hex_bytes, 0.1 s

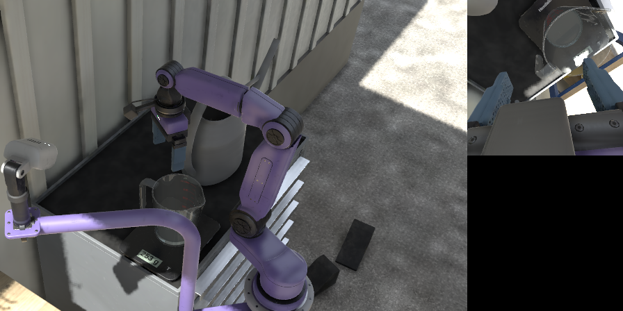R -39 1072 1109, 2 100 -5, 47 -5 -88, 94. Camera 1312, 7 69 72, 99 -11 0

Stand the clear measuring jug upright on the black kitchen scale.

done
